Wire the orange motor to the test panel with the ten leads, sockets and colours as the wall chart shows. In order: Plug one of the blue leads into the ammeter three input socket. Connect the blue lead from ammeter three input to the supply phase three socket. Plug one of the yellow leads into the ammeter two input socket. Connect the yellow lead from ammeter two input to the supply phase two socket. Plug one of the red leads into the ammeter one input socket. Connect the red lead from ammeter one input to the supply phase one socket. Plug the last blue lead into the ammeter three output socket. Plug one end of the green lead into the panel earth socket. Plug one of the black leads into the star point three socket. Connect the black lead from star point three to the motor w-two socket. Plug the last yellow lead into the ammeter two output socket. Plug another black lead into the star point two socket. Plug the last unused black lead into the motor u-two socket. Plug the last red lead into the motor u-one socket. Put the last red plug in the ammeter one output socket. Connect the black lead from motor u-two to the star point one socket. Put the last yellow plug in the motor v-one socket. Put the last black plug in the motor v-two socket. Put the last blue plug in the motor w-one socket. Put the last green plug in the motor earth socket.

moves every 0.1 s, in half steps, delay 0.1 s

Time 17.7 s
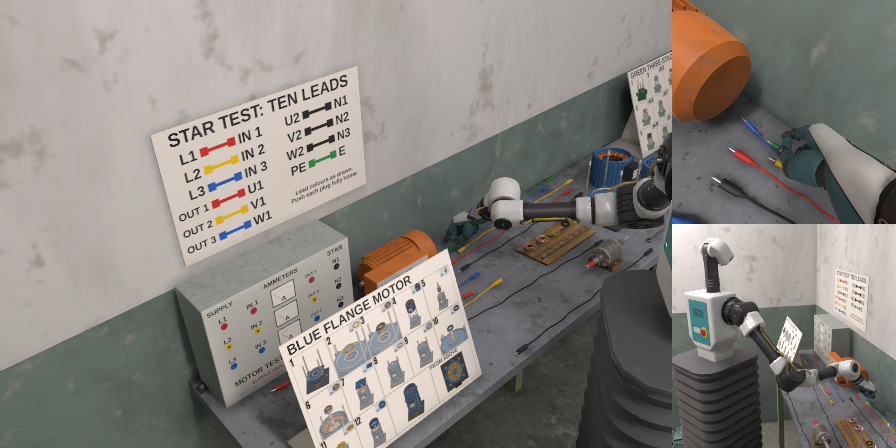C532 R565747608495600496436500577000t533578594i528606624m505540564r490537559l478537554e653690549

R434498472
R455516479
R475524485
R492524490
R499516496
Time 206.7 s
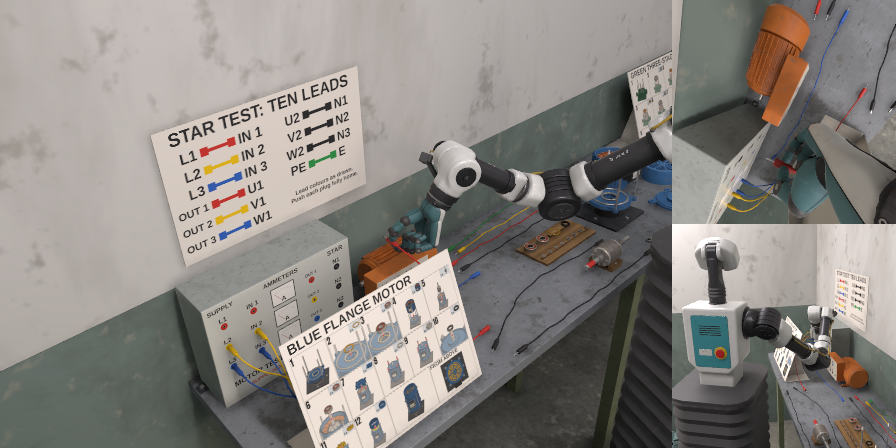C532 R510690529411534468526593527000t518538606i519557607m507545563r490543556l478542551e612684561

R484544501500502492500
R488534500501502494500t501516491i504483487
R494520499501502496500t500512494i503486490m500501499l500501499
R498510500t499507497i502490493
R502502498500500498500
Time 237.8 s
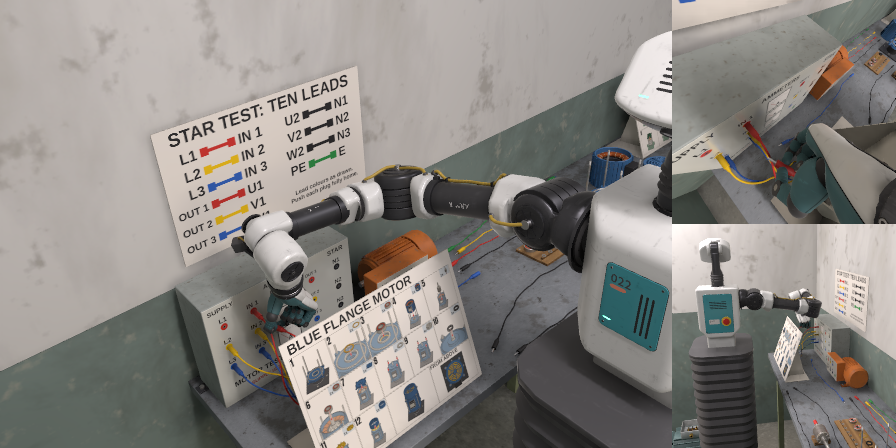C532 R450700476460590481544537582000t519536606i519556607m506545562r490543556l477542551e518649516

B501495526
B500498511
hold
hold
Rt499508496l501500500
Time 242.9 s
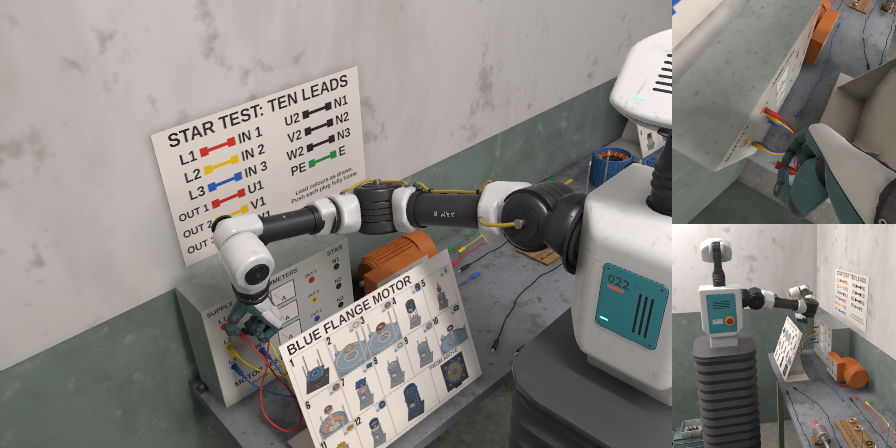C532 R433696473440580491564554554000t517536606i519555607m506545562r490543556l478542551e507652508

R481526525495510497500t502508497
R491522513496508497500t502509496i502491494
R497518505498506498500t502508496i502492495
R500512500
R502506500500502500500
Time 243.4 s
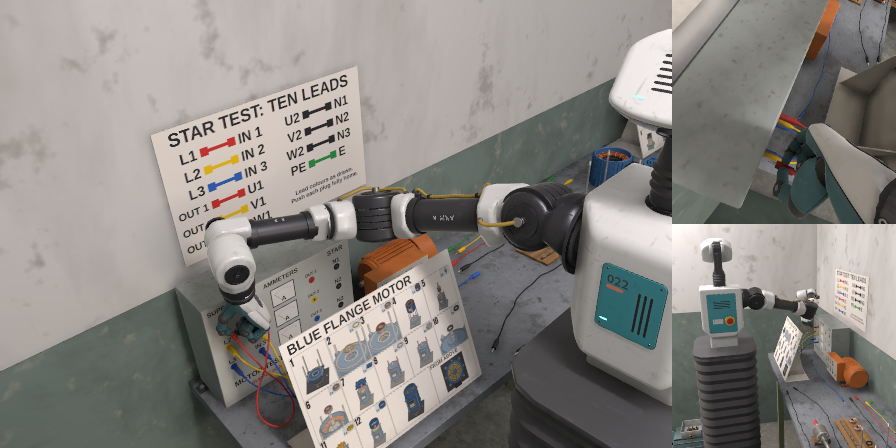C532 R428703480442581492570554547000t518536607i519555607m506545562r490543556l478542551e506655505

hold
R502498498
hold
hold
hold
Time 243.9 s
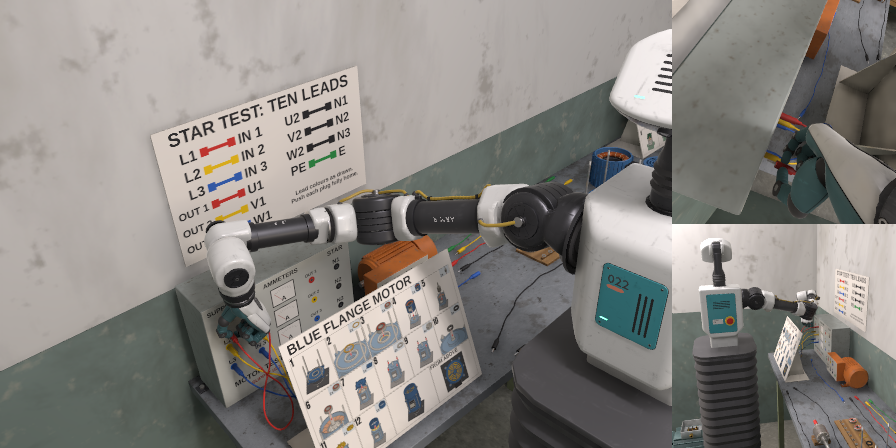C532 R428704480442581492570554546000t519536607i520555607m506545562r490543556l478542551e506656505

hold
hold
hold
hold
R500496500
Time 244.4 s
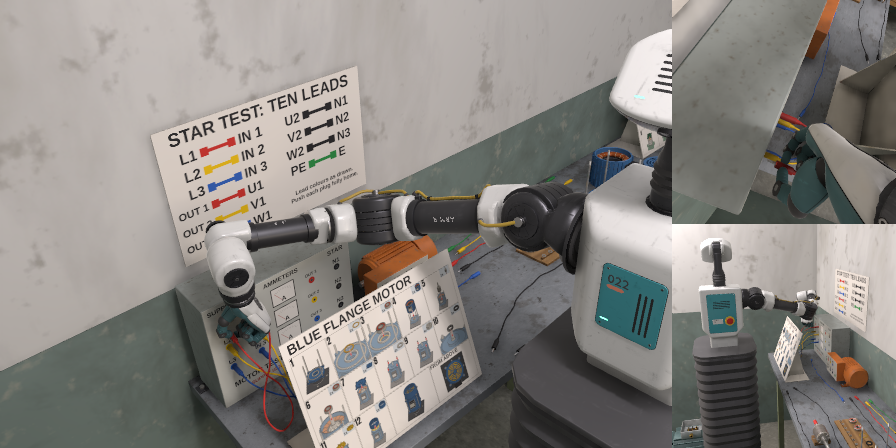C532 R428704480442581492570554546000t519536607i520556607m506545562r490543556l478542551e506656505

R497496504
R497496505
R497496505
R497496505
R499496506
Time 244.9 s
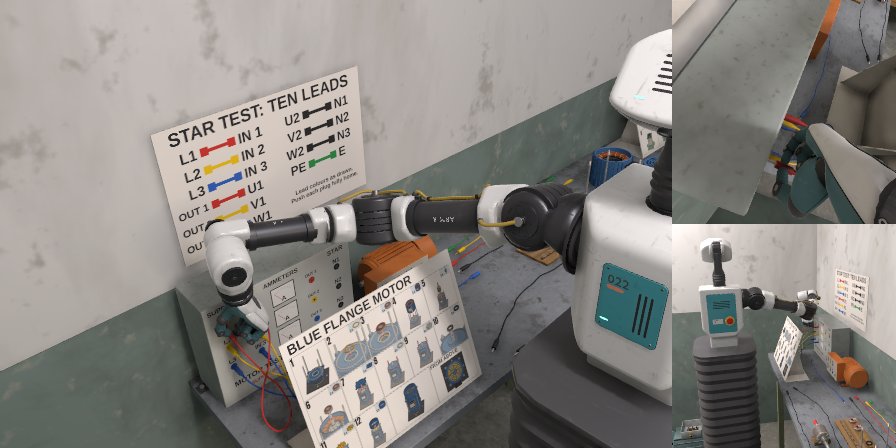C532 R427704481442581492570554546000t519536607i520556607m506545562r490543556l478542551e506656505

R499494506500498502500
R501494506
R501494506t502509495i501491493
Rt502511494i501489492m500500501
Rt503513492i501487490
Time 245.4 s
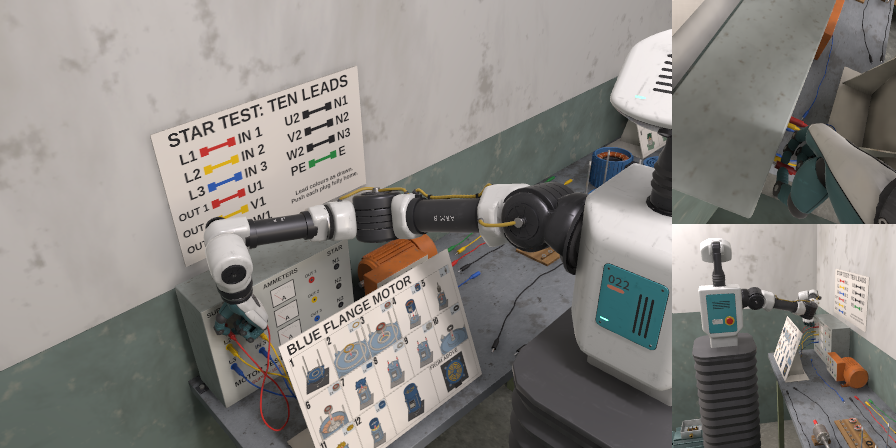C532 R426704482442581491570555546000t518536607i521556607m506545562r490543556l478542551e506655505

Rt503515491i500485489
Rt504517490i503484489
Rt504519489i504483488
hold
Rt504519488i504483487
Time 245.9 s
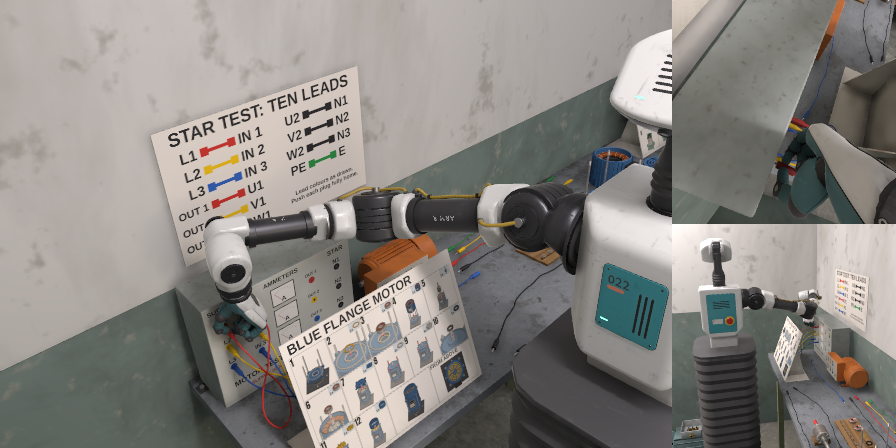C532 R426703482442581492569555547000t518536606i519555607m506545563r490543556l478542551e506655505

hold
hold
R499496506
R496494509
R493494515500500500500
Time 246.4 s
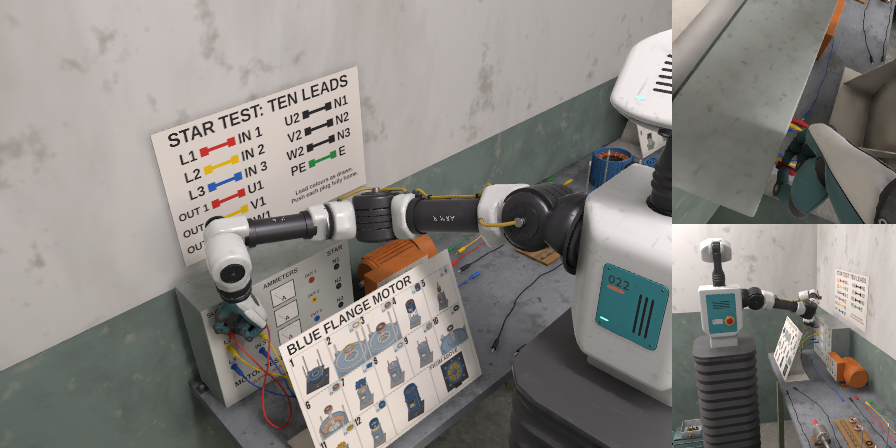C532 R426703482442581491569555547000t518536606i519556607m506545563r490543556l478542551e506655505

R492494517502498500500
R490494520504496503500
R487494522504496503500
R487494522504496503500t503519488i504482488
R488494518504498503500
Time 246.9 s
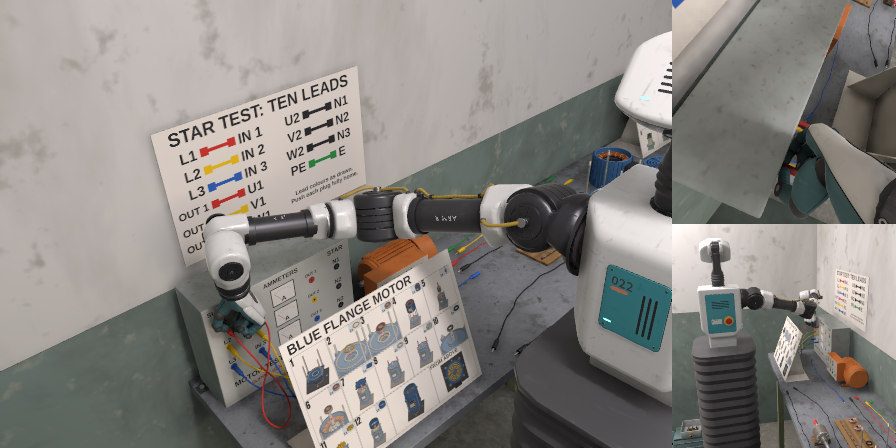C532 R425703484442581490568555550000t516537605i519556608m506545563r490543556l478542551e506655505

hold
hold
R496494509
hold
hold
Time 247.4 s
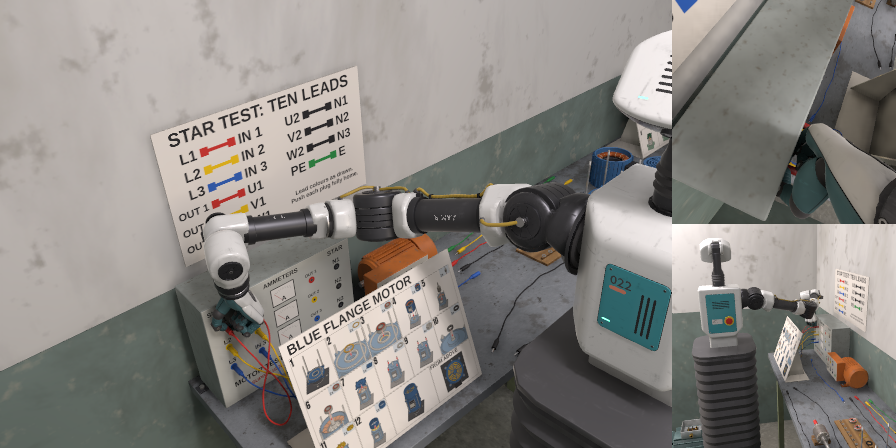C532 R424703485441580491567555550000t515538605i518557608m506545563r490543556l478542551e506654505

hold
hold
hold
hold
R502496500
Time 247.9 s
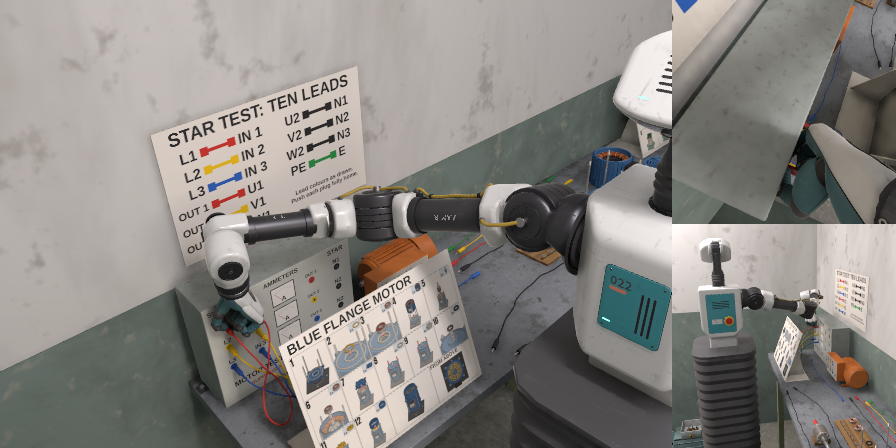C532 R424703485441580491567555550000t515538605i518557608m506545563r490543556l478542551e506654505

R507496493
R508496491
Rt504517490i504483488
Rt503512492i503487491m500501499r500501499l500500499
Rt502509495i502491494
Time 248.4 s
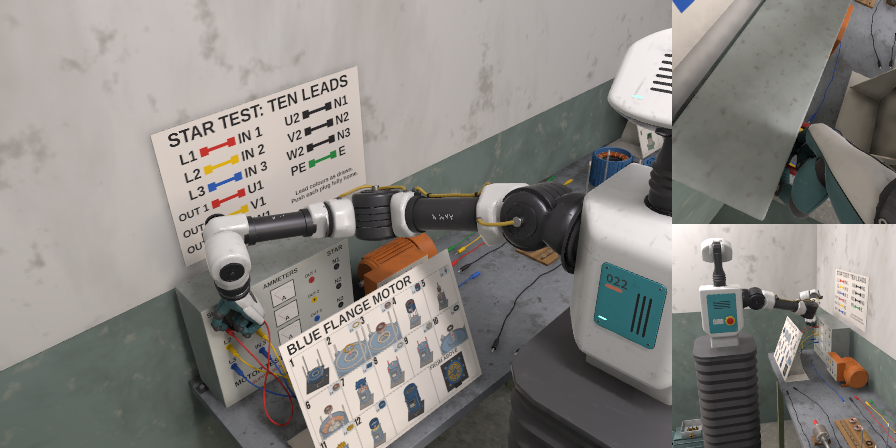C532 R424703485441580491567555551000t517537606i519556608m506545563r490543556l478542551e506654506

Rt501511494i502489493
Rt502513492i503487491
Rt502515491i503485490
R505496497t501508496i502492495
R502496498t501500500i501500500
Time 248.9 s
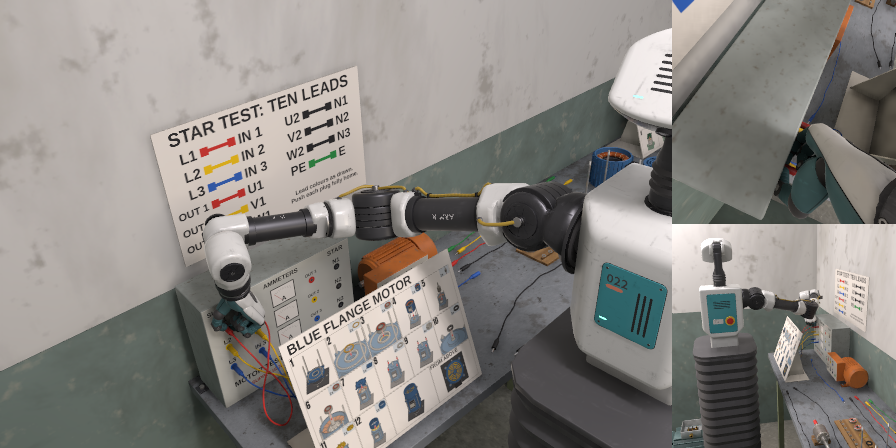C532 R424703485441580491567554551000t517537606i519556608m506546562r490544555l478542550e506654506

R504492499t500498500i500502500
R511488496t500495501i499504500
R522480492t500491500i499509499m500499503r500499502l500499501
R531474488t500493502i499508499m500499506r500497504l500499503
R531468478t500496500i499505500r500498504l501498506
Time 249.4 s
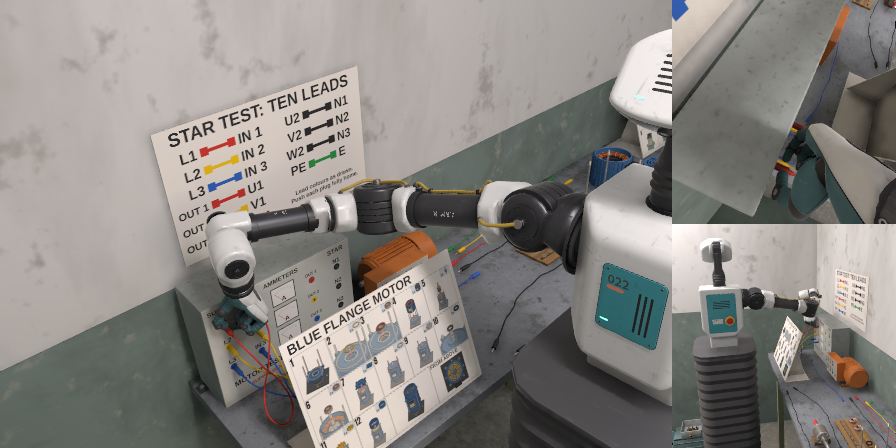C532 R427701483441580491567555551008t518531606i519562608m506545563r490543556l477542551e507652508

R528464465i499502500m500500506r500498507l501499504
R521468459i499500500m500500506
R514484460i500499500m500499505r500499504l501499503
R510494469m500499504r500500502l501499504
R508496481r500500502l501499503
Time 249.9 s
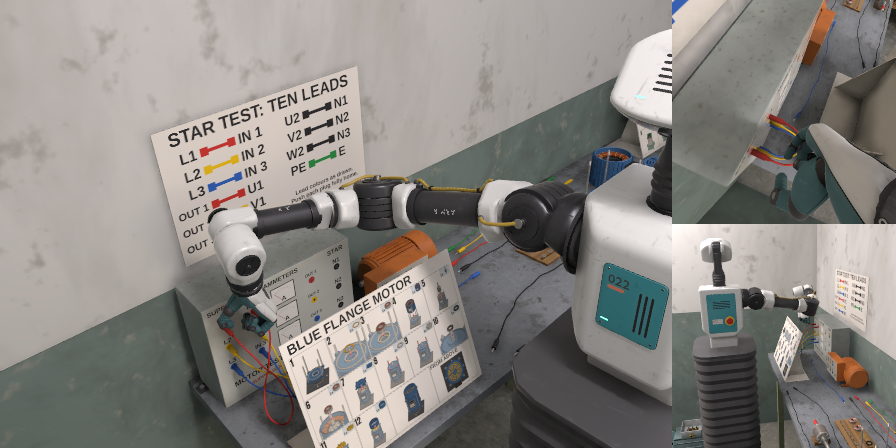C532 R433695475441580491567555551011t518529606i518565608m506544573r490540564l478539557e507650508

R506492491l500500502
R505494495r500500501
R503496496
hold
hold
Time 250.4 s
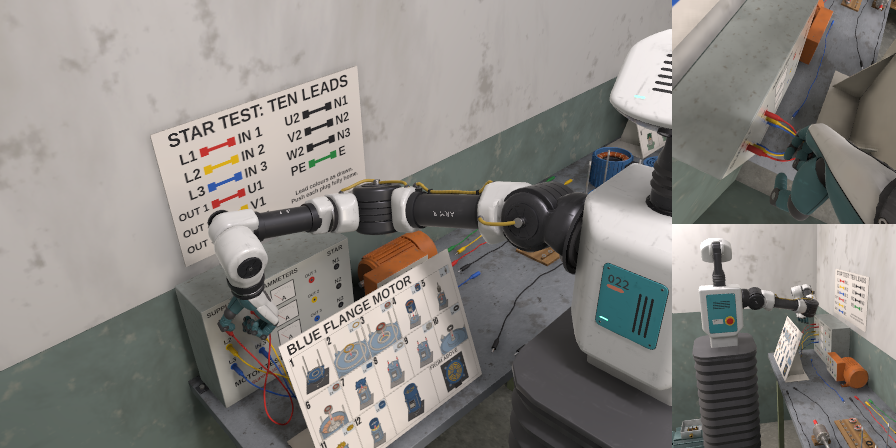C532 R433694473441580491567555551011t518529606i518565608m506543574r490540566l478539559e507651507

hold
B497500500
B487501501
B473503503
B460504504
B449505505
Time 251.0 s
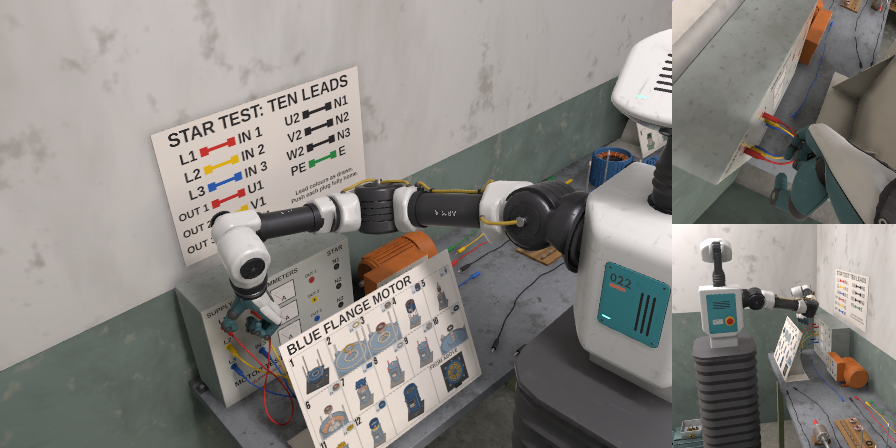C532 R436695475442581491567554551011t518529606i518565608m506543574r490540566l478539559e511651510

B442506505
B439506506
B440505506
B445505505
B454504504
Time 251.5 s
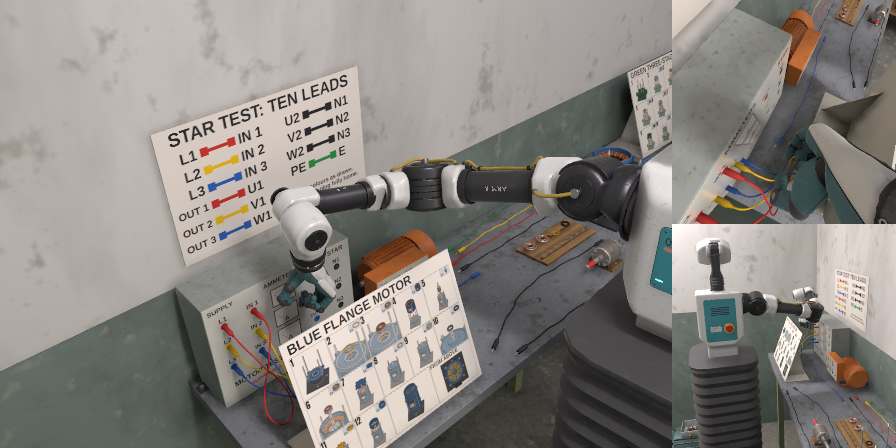C532 R462694490441580489565555552011t518529606i518565608m506543574r490540566l478539559e534651526

B464503504
B477502503
hold
hold
hold
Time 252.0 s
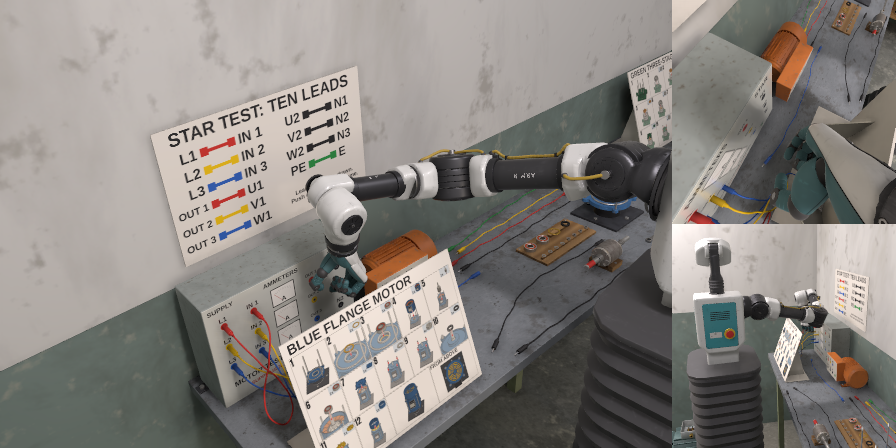C532 R475694499441580489565555553011t518529606i518565608m506543574r490540566l478539559e546653533

hold
hold
hold
hold
hold
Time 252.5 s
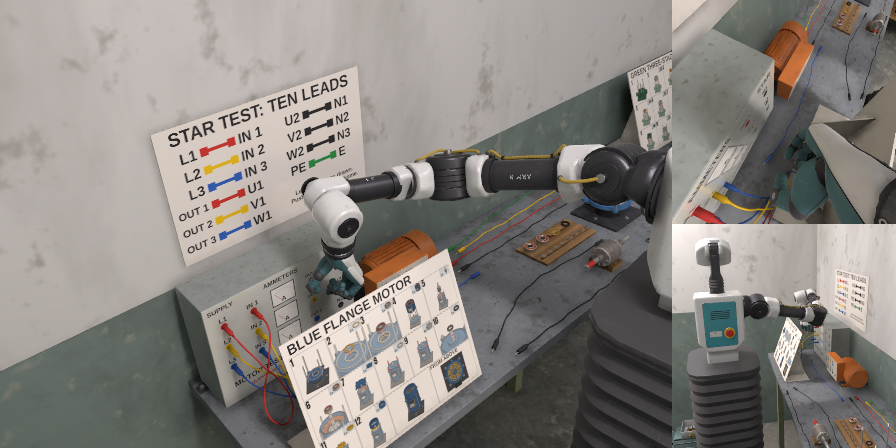C532 R474694498441580489565555553011t518529606i518565608m506543574r490540566l478539559e546651534

hold
R501498496500498500500t500499500i500501500
R500502498502492498500t499498500i499502500
R500508498502484498500
R501516496503474496500t500499500
